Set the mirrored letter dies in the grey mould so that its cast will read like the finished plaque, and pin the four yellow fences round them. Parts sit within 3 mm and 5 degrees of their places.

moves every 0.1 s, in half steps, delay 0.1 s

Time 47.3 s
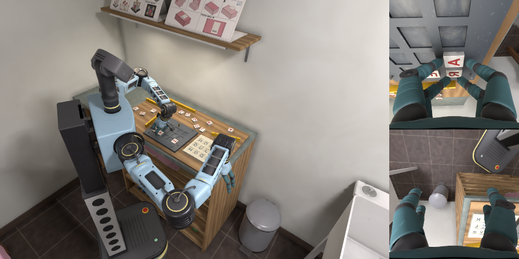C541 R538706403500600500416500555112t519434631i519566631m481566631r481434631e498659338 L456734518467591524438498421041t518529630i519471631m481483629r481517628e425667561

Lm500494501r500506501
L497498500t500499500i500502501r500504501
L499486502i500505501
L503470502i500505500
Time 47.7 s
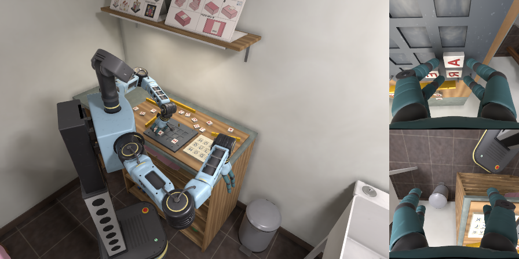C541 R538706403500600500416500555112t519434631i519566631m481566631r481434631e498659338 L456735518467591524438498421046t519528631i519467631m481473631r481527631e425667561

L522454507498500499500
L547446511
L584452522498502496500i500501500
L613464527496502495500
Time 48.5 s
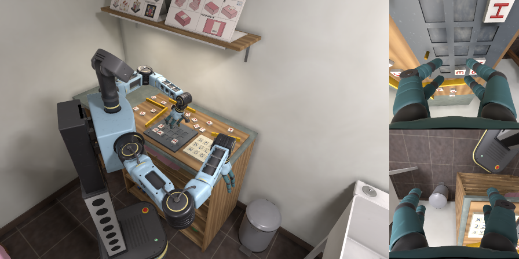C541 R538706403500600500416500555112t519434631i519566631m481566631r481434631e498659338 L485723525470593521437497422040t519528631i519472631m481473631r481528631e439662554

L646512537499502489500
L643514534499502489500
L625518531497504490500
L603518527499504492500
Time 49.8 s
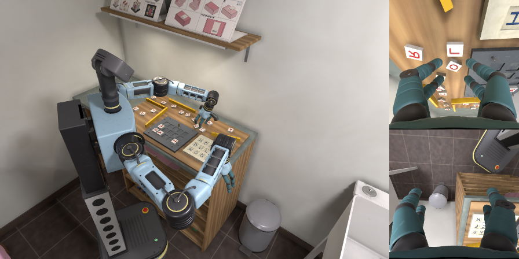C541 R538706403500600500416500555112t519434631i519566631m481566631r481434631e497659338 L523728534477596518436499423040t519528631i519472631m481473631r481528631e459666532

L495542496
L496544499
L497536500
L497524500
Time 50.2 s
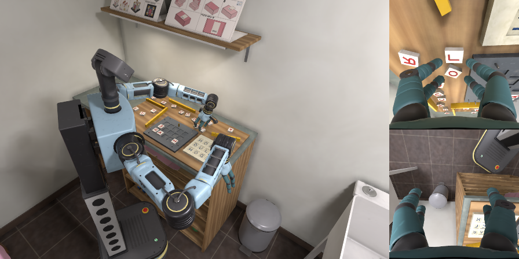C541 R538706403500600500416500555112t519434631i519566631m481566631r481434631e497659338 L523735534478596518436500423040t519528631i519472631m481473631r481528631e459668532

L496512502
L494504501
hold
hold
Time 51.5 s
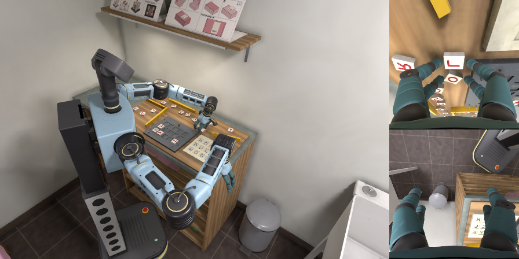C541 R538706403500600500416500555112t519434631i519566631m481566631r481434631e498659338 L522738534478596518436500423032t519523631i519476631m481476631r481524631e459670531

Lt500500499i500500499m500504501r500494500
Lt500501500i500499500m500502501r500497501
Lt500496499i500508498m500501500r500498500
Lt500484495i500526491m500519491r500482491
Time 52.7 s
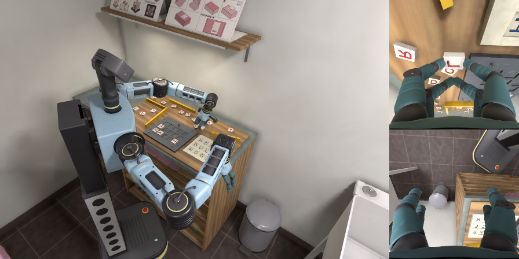C541 R538706403500600500416500555112t519434631i519566631m481566631r481434631e497659338 L519730532475596515451501413027t519522630i519478631m481495626r481505626e457666536

L433480476505390506500
L432490473504384508500
L432494473504382508500
L437496474501380508500
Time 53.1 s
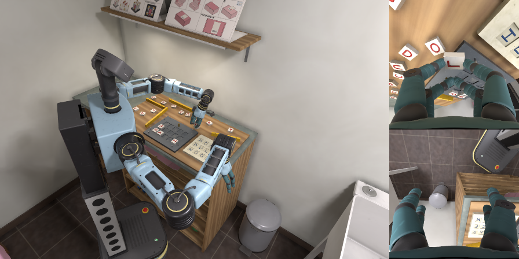C541 R538706403500600500416500555112t519434631i519566631m481566631r481434631e497659338 L510727528468595502505503400027t519522630i519478631m481495626r481505626e452667542

L438496475500380510500
L440498476498378509500e426508557
L442500480497380510500e413504557
L442500483495380509500
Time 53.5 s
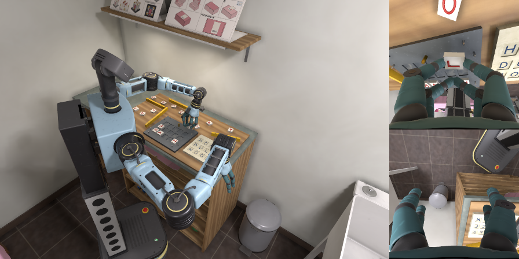C541 R538706403500600500416500555112t519434631i519566631m481566631r481434631e497659338 L500726523471594480569506428027t519522630i519478631m481495626r481505626e441669552

L444502484494380508500
L443504486492378507500
L444506487491378505500
L442506490489380504500
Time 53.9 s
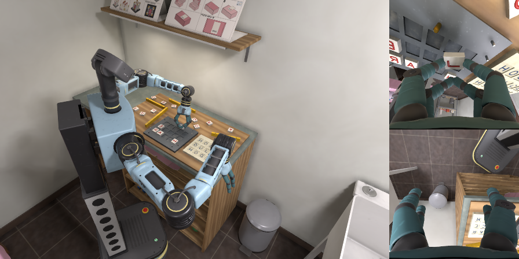C541 R538706403499600500416500555112t519434631i519566631m481566631r481434631e498659338 L491727520488592463599509490027t519522630i519478631m481495626r481505626e423669561

L443506492490384503500
L446506494490394503500
L454506495492412501500
L465506496493436500500
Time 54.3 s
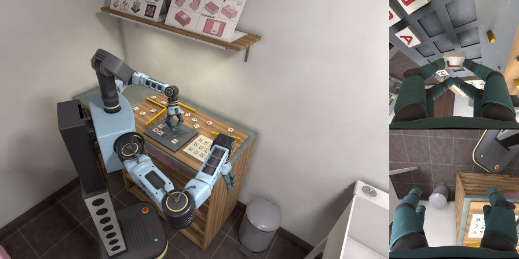C541 R537706403500600500416500555112t519434631i519566631m481566631r481434631e498659338 L482728519516590460582511556027t519522630i519478631m481495626r481505626e401668565

L480504497496462499500
L491502498497482500500
L496502499
hold
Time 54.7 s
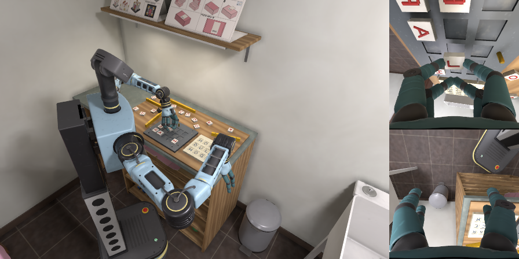C541 R537706403500600500416500555112t519434631i519566631m481566631r481434631e498659338 L478729519527589463562513577027t519521630i519478631m481495626r481505626e392668565

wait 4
L500500500
hold
hold
hold
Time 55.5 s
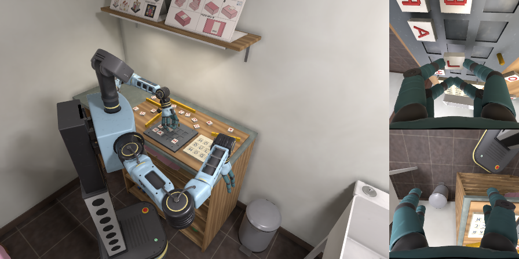C541 R538706403500600500416500555112t519434631i519566631m481566631r481434631e498659338 L478729519527589463562513578027t519521630i519478631m481495626r481505626e392668565

L497508498503500500500
L498516496
L498520496
L498520499
L497516500
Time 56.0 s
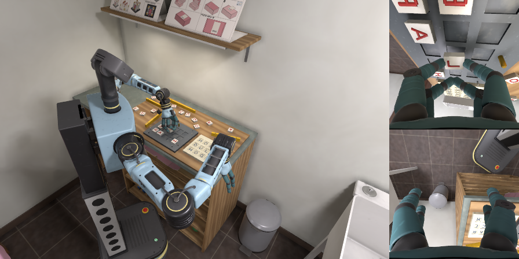C541 R538706403500600500416500555112t519434631i519566631m481566631r481434631e498659338 L478731518527589464562513578027t519521630i519478631m481495626r481505626e392668565

L497512500
L498506503
L496502505
L496500505
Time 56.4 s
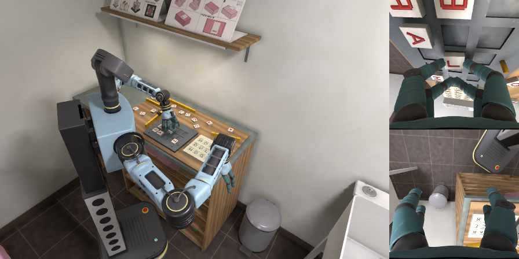C541 R538706403500600500416500555112t519434631i519566631m481566631r481434631e498659338 L478734518527589464562513578027t519521630i519478631m481495626r481505626e393669565

hold
hold
hold
L498500499505500496500t500486496i500523491m500513493r500487493
L497500498509500495500t500501500i500501500m500501500r500501500
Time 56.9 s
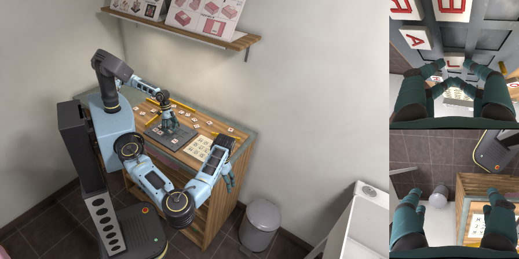C541 R538706403500600500416500555112t519434631i519566631m481566631r481434631e498659338 L478734519527589464562512578027t519521630i519478631m481495626r481505626e392669564

L495500496510500493500t500502500i500498500m500498500r500502500
Lt500504500i500496500m500496500r500504500
Lt500507500i500493500m500486502r500514502
L498498499501498498500t500508501i500493500m500483504r500517504
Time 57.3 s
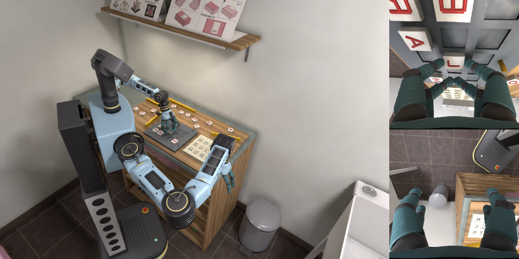C541 R538706403500600500416500555112t519434631i519566631m481566631r481434631e498659338 L477734519530590469562507578033t519524630i519475631m481492626r481507627e391669564

Lt500504501i500497500m500484504r500517504
Lt500500501m500488503r500512503
hold
L498498499
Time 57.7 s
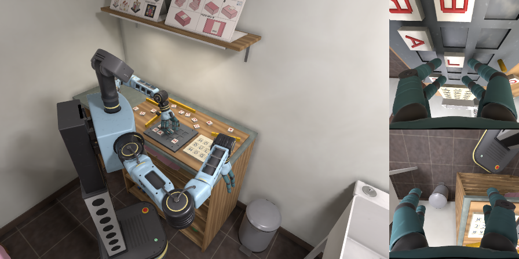C541 R538706403500600500416500555112t519434631i519566631m481566631r481434631e498659338 L477734519531590469561506579044t519530631i519470631m481476630r481524630e391669564

L498488499m500498500r500502500
L500474503t500499500m500498500r500502500
L504458518502502501500
L508450539503502502500
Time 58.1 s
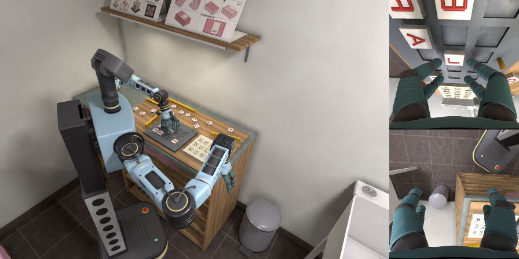C541 R538706403500600500416500555112t519434631i519566631m481566631r481434631e498659338 L478732519531590469561506579042t519529631i519471631m481472631r481528631e391668564

L517454569506500502500
L525464595508500503500e508482503
L531478617509500505500
L532490628509500505500
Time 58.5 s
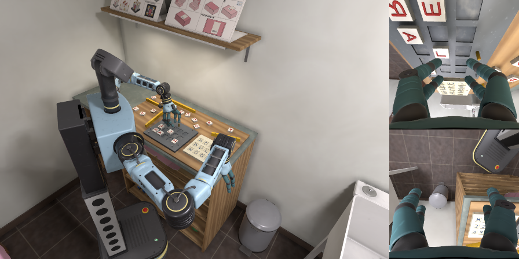C541 R538706403500600500416500555112t519434631i519566631m481566631r481434631e498659338 L481724532529592472562504579042t519529631i519471631m481471631r481529631e391665565

L533502634509500505500
L535508635511500506500
L534512632511500506500
L532514628511500506500
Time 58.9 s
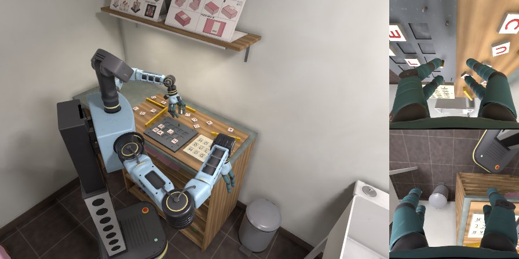C541 R538706403500600500416500555112t519434631i519566631m481566631r481434631e498659338 L487724555526594476562503578042t519529631i519471631m481471631r481529631e398666565

L527516609510500503500
L521516587509500502500
L513516555507500500500
L505512529
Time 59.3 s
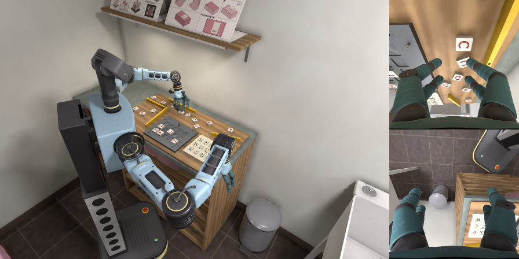C541 R538706403500600500416500555112t519434631i519566631m481566631r481434631e498659338 L492727572523595480562501578042t519529631i519471631m481471631r481529631e404667565

L501508511
hold
hold
hold
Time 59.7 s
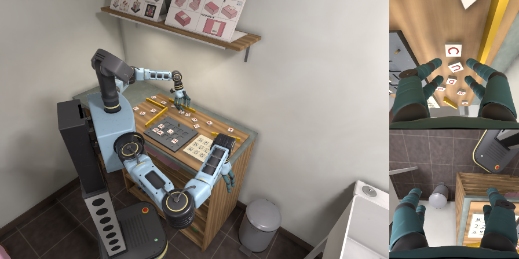C541 R538706403500600500416500555112t519434631i519566631m481566631r481434631e498659338 L493728576523596482562500578042t519529631i519471631m481471631r481529631e406667565

L497514498502500501500t500499500i500501500m500501500r500499500
L495530496502498501500t500495499i500506499m500506499r500494499
L495544496t500499500i500501500m500501500r500499500
L497544498
L498536499
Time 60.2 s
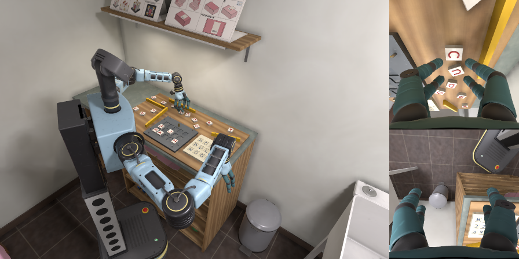C541 R538706403500600500416500555112t519434631i519566631m481566631r481434631e498659338 L492733576523596482562500579036t519526631i519474631m481474631r481526631e407668565

L498524499
L500514497
hold
L498500499
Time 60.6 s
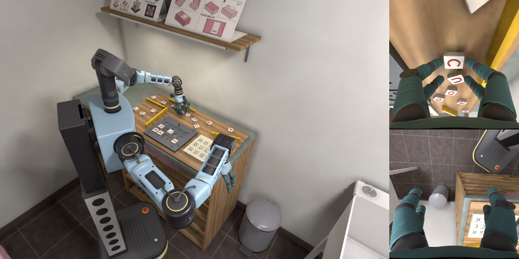C541 R538706403500600500416500555112t519434631i519566631m481566631r481434631e498659338 L492738576523596483562500579039t519528631i519472631m481473631r481527631e407670565

hold
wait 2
Lt500494500i500506500m500505500r500494500
Lt500496499i500504499m500504499r500496499
Lt500488496i500518495m500518495r500482495
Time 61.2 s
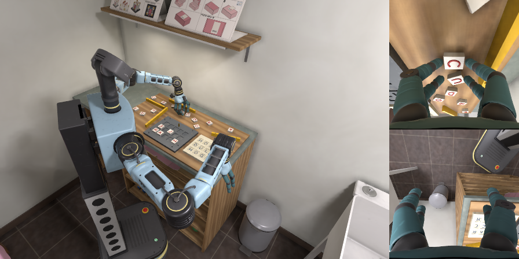C541 R538706403500600500416500555112t519434631i519566631m481566631r481434631e498659338 L492738576523596483562500579035t519525631i519474631m481474631r481525631e407670565

Lt500495500i500505500m500504500r500495500
Lt500501501i500499501m500503501
Lt500502501m500500502r500500502
hold
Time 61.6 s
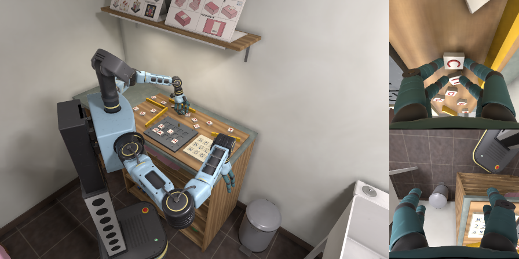C541 R538706403500600500416500555112t519434631i519566631m481566631r481434631e498659338 L492738576523596483562500579032t519523631i519475631m481481630r481518630e407670565

Lt500489496i500516495m500513495r500487495
Lt500478491i500532486m500527486r500473486
Lt500471486i500542476m500535477r500464476
L497498498t500473488m500526483r500473482
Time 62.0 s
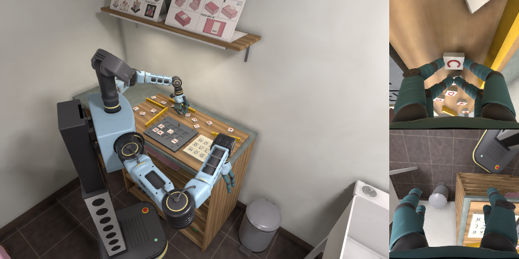C541 R538706403500600500416500555112t519434631i519566631m481566631r481434631e498659338 L492738576523596483562500579028t519521630i519477631m481494626r481505626e407670565

L497488498t500473488r500476484
L496476495500504500500
L494460488500516500500i500542476
L487452477498534499500
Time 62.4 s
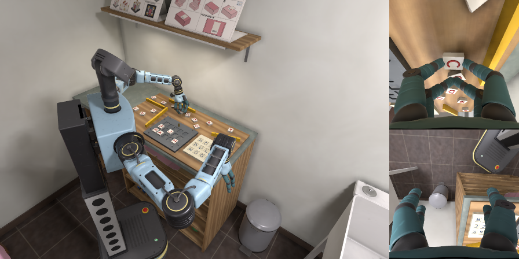C541 R538706403500600500416500555112t519434631i519566631m481566631r481434631e498659338 L492736575523596482563500578027t519520629i519477631m481495626r481504626e407670565

L477452462498560496500
L469460446498584496500
L462474435496602495500
L458484430495612496500e510496500
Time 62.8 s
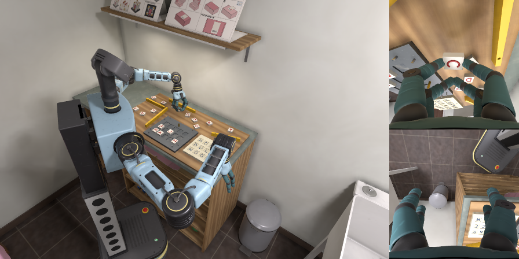C541 R537706403500600500416500555112t519434631i519566631m481566631r481434631e498659338 L487728567515595473590498543027t519520629i519477631m481495626r481504626e405668565

L457490431492618497500e516494499
L456494433493620500500
L456496433493620500500
L456496436493620500500
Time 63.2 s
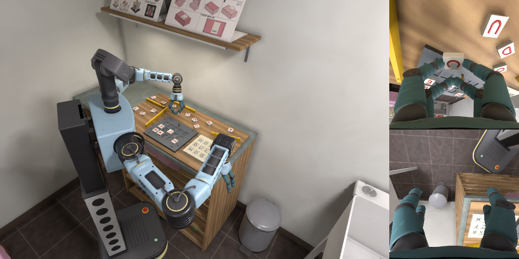C541 R538706403500600500416500555112t519434631i519566631m481566631r481434631e498659338 L481727556497594467598497483027t519520629i519477631m481495626r481504626e406667565

L458498437492618501500
L461500439492620504500
L462502441494620505500
L464504442494620505500
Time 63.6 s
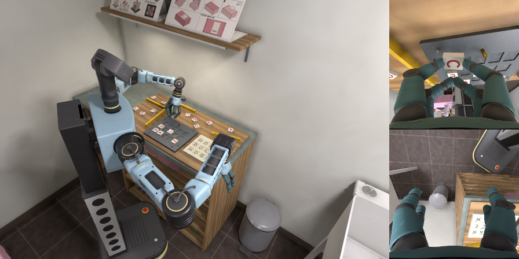C541 R538706403500600500416500555112t519434631i519566631m481566631r481434631e498659338 L472727545471593476556496417027t519520629i519477631m481495626r481504626e412668564

L466506443495618506500e539500492
L467506444495616506500e540500491
L472506445497616508500e540496491
L476506446497612508500e544486489
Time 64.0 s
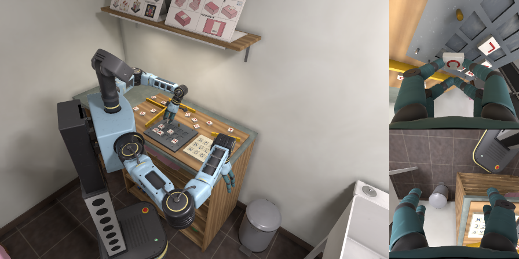C541 R538706403500600500416500555112t519434631i519566631m481566631r481434631e498659338 L467728535459591500488494401027t519520629i519477631m481495626r481504626e418668563

L480506454498596506500e541476489
L484506462499574504500e532472492
L488506476500546503500e523482493
L493504487499526502500t500474489i500542475e514490495
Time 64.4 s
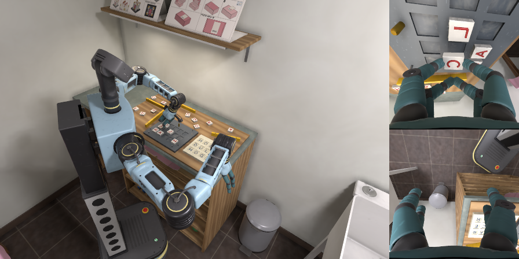C541 R538706403500600500416500555112t519434631i519566631m481566631r481434631e498659338 L464729529460590519445493417027t519520629i519477631m481495626r481504626e423665561

hold
hold
hold
L499508502
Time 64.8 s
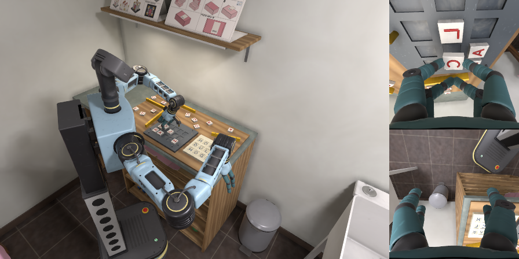C541 R538706403500600500416500555112t519434631i519566631m481566631r481434631e498659338 L464729528461590521439492421027t519520630i519477631m481495626r481504626e425664561

L499518502498498499500
L499524502
L497522500500498497500
L497516500
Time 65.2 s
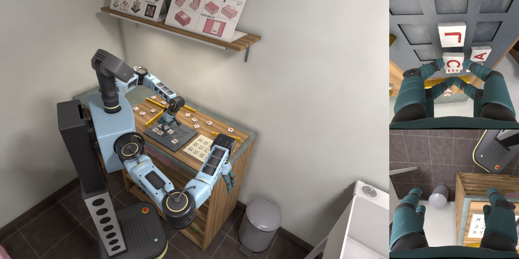C541 R538706403500600500416500555112t519434631i519566631m481566631r481434631e498659338 L464732529461590520439492421027t519520630i519477631m481495626r481504626e425665561

L498512499
L503506500
L504502501
hold
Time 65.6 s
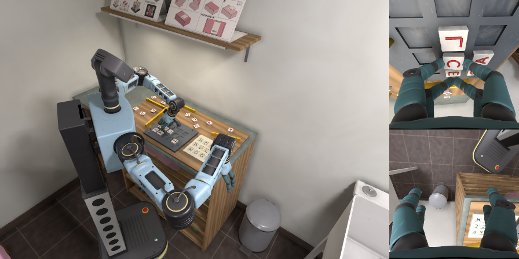C541 R538706403500600500416500555112t519434631i519566631m481566631r481434631e498659338 L464734528462590520440492421027t519521630i519477631m481495626r481504626e425666561

hold
L500500500
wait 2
Lt500480493i500533484m500518489r500482489
Lt500493498i500512496m500506497r500494497
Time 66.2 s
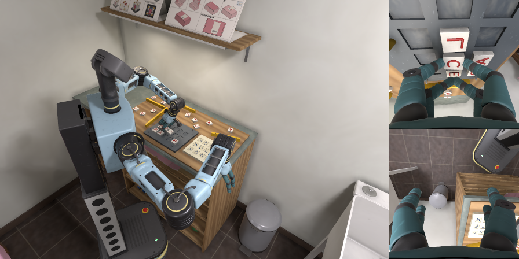C541 R538706403500600500416500555112t519434631i519566631m481566631r481434631e498659338 L465734528462590520440493421027t519521630i519477631m481495626r481504626e425666561

L497500500t500501500i500499500m500499500r500501500
Lt500503500i500497500m500497500r500503500
Lt500505500i500495500m500495500r500505500
Lt500506500i500494500m500487503r500514503
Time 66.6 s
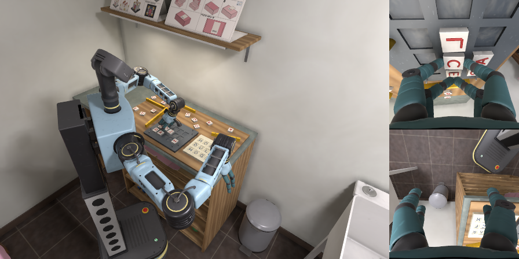C541 R538706403500600500416500555112t519434631i519566631m481566631r481434631e498659338 L465734528462590520440493421031t519523630i519476631m481492626r481507626e425666561

Lt500506501i500494500m500485504r500516504
Lt500502501i500494501m500486504r500515504
Lm500490503
Li500496501r500506502
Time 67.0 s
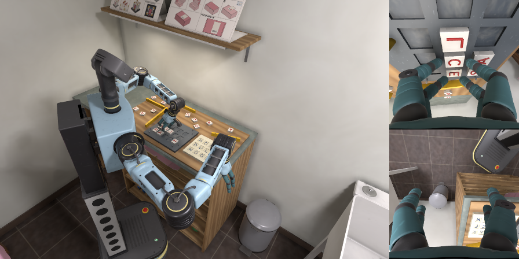C541 R538706403500600500416500555112t519434631i519566631m481566631r481434631e498659338 L465734529462590520440493421041t519528631i519471631m481479629r481521630e425666561

hold
Lt500502500r500502500
Lm500499500
Lt500502501r500501500
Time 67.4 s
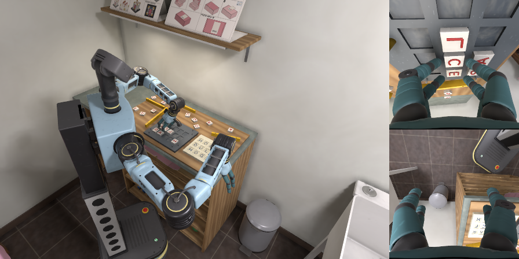C541 R538706403500600500416500555112t519434631i519566631m481566631r481434631e498659338 L465734528462590520440493421042t519528631i519470631m481474631r481526631e425666561

Li500501500
Li500505500
L496498499
L496488502
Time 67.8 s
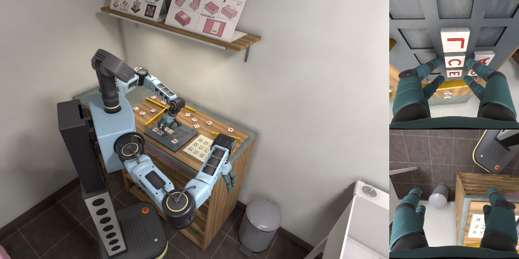C541 R538706403500600500416500555112t519434631i519566631m481566631r481434631e498659338 L465734529462590520440492421041t519527631i519470632m481473631r481527631e425666561

L495474506t500502500
L494456524501498498500t500500499
L489448547500494497500t500498499
L480452581499488494500
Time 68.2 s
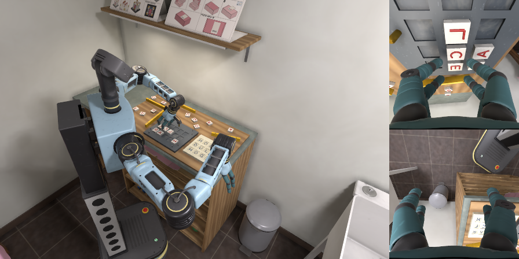C541 R538706403500600500416500555112t519434631i519566631m481566631r481434631e498659338 L464729531462590520440493420040t519529631i519472632m481473631r481527631e424664561

L470462608499482494500
L456476620500480493500
L442488617500478493500
L428498606502478491500
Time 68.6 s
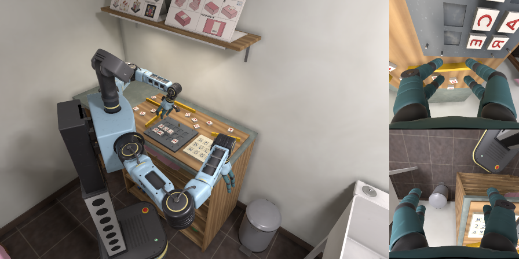C541 R538706403500600500416500555112t519434631i519566631m481566631r481434631e498659338 L458723551464592515450494414039t519527631i519473632m481473631r481527631e405662565

L418502593502478491500
L403506577502478491500
L392510561502478491500
L380514544502478491500
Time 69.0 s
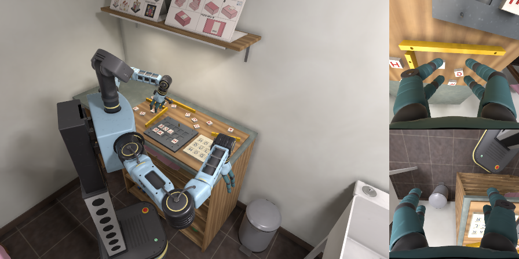C541 R538706403500600500416500555112t519434631i519566631m481566631r481434631e498659338 L445724564468594511460497408039t519527631i519473632m481473631r481527631e390662564

L374516532503480492500
L383516518502482494500
L401516507502486497500e410508446
L433514501501490498500e439510461
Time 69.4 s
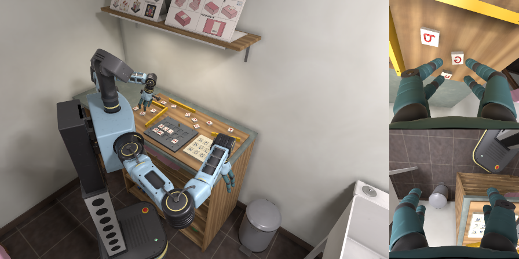C541 R537706403500600500416500555112t519434631i519566631m481566631r481434631e498659338 L422727570471596508472500404039t519527631i519473632m481473631r481527631e363664554

L463512499
hold
L494502498
hold
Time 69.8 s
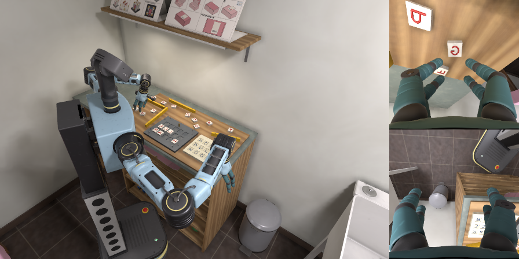C541 R538706403500600500416500555112t519434631i519566631m481566631r481434631e498659339 L418728570471596507474500403039t519527631i519473632m481473631r481527631e359665552

hold
hold
L500516497500498500500i500502499m500501500r500499500
L502532497t500496499i500507498m500506498r500493498
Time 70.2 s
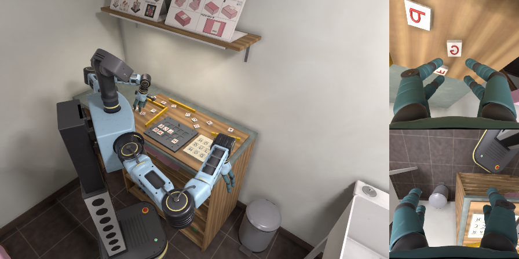C541 R537706403500600500416500555112t519434631i519566631m481566631r481434631e498659339 L418728570471595508474500403038t519527631i519473632m481473631r481527631e359665551

L502544497500496497500t500500501i500501500m500501500r500499500
L500544497t500499500
L497536498
L498524499
